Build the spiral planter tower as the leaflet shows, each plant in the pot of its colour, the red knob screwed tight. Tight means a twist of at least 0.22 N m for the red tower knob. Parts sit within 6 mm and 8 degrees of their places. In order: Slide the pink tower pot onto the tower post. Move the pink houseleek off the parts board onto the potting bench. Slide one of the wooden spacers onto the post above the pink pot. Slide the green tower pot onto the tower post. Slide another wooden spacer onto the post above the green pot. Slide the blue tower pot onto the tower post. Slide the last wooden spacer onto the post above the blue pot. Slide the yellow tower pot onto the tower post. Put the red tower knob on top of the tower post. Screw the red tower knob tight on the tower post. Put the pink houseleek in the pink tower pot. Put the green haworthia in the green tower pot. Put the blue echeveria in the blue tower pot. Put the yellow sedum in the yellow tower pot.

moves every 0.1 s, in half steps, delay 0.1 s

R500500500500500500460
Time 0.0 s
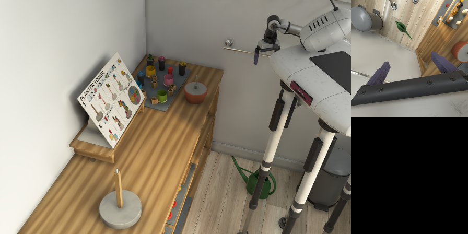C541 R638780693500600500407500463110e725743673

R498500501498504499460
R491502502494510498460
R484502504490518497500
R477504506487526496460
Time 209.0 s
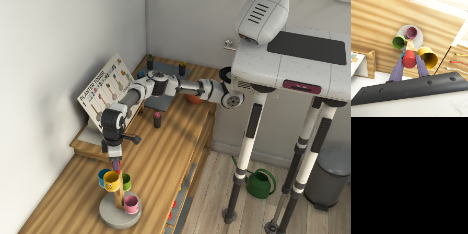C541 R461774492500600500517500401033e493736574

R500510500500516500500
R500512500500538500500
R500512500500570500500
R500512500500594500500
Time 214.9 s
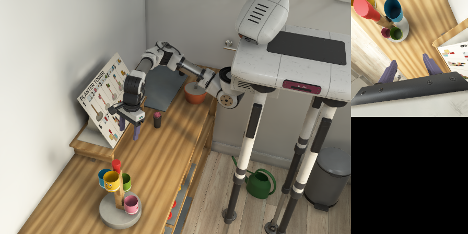C541 R470770532490599488424500565069e500729625

R526542595493492504500
R526542595493492504500
R523542597492492506500e575538598
R525542597492492506500
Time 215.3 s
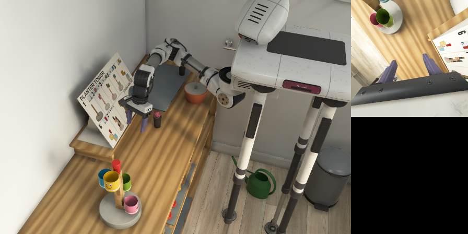C541 R474779552486597481420500560069e511737648

R526544595492492506500
R526544595492490506500
R526542595493492504500
R526542595493492504500
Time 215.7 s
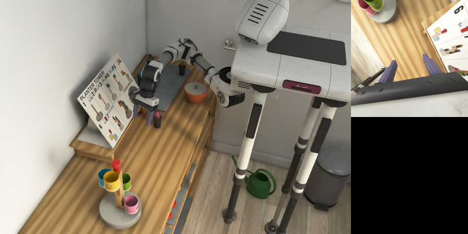C541 R479788572483595474416500555069e530748667

R526544595493492504500
R524544595492492506500
R524542595492492506500
R525542597493492504500
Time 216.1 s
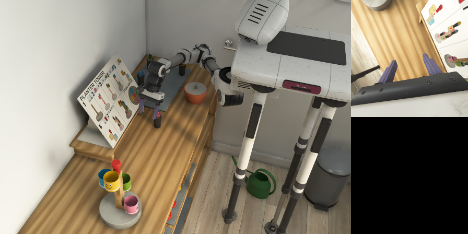C541 R483797593481593467413500550069e553763679

R525540597493492504500e608564508
R525540597493492504500e599560498
R524538595493492504500e590554492
R525536591493492504500
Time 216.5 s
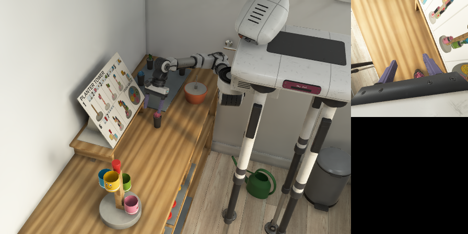C541 R488805613480590460410500544069e576776681

R521530577493494504500
R516524559495496503500
R510514536
R504506516
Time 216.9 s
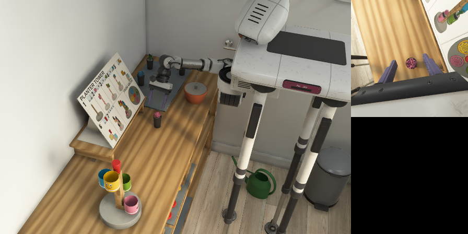C541 R492812629480587454408500540069e589784679

hold
R500500500
hold
hold
R502516494
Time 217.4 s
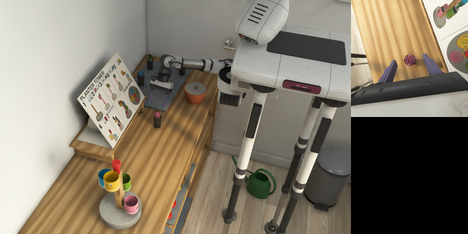C541 R493813632480587454408500540069e590784679

R503534490
R503550489
R501554490
R502556494
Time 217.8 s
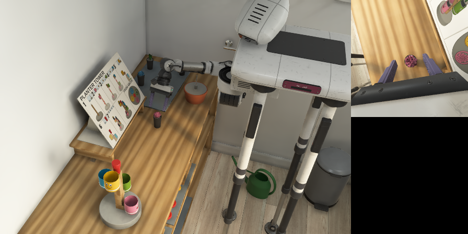C541 R493819630480587455408500540069e591787677

R501556498500498500500
R500548500
R500536500
R499520502
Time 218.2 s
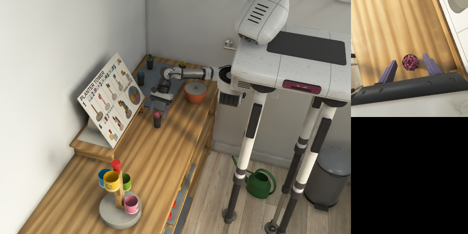C541 R493830629480587454408500539069e593793675

hold
R500500500
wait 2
R500500500500500500495
hold
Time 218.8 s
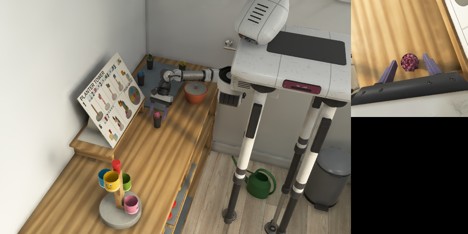C541 R493832629480587454408500539069e593794675

R500500500500500500495
R500500500500500500495
hold
R500500500500500500495
